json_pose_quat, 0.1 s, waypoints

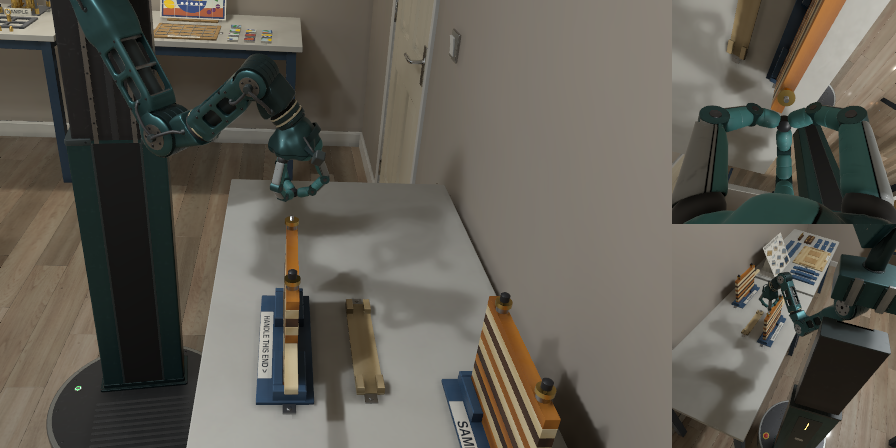R 357 371 284, 0 0 -100, -20 -98 0, 11, tips 0 -14 135, 12 7 135, -12 7 135. Base. Camera 1448 204 864, -84 20 -50, 19 98 6
{"arm": {"position": [0.357, 0.371, 0.284], "rotation": [0.001, 0.995, -0.099, -0.001], "gripper": 0.011, "thumb": [0.000, -0.014, 0.135], "index": [0.012, 0.007, 0.135], "middle": [-0.012, 0.007, 0.135]}, "base": [0.000, 0.000, 0.000]}

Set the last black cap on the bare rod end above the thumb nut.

{"arm": {"position": [0.361, 0.371, 0.268], "rotation": [0.000, 0.994, -0.106, 0.000], "gripper": 0.000, "thumb": [0.000, -0.010, 0.133], "index": [0.007, 0.004, 0.132], "middle": [-0.006, 0.004, 0.132]}, "base": [0.000, 0.000, 0.001]}
